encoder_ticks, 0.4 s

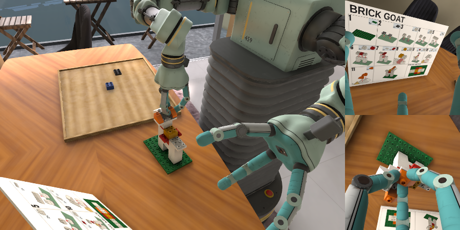R joints 90 8 -86 97 -127 113 135, 450 43 902, 1 2 -100, -11 99 2, 12, tips 0 -12 146, 14 8 146, -12 7 146. L joints -37 98 38 130 -161 54 24, 538 399 1049, 92 -2 -39, 30 -57 76, 142, tips 0 82 147, 71 -41 147, -71 -41 147. Torso joints 289. Base. Camera 718 524 1345, -38 -66 -65, -88 47 4
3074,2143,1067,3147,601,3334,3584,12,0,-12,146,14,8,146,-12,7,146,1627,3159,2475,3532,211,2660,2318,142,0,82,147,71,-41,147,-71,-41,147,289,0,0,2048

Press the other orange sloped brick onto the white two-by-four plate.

3063,2142,1061,3146,594,3328,3587,0,0,-2,140,-3,0,137,6,0,136,1626,3159,2475,3531,212,2660,2319,142,0,82,147,71,-41,147,-71,-41,147,289,0,0,2048
